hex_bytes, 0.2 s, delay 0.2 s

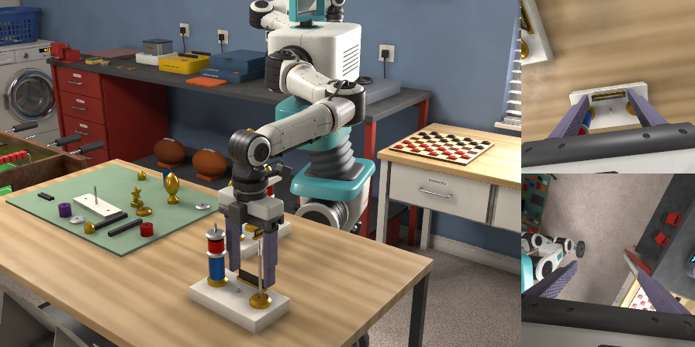R 275 413 2230, 0 100 0, 40 0 92, 128. L -25 590 1006, 0 100 0, 74 0 -67, 82. Base. Camera 1506, 0 35 94, 100 1 0

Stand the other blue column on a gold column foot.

80080080080080080000086B61C7327FF7F990065D800800800
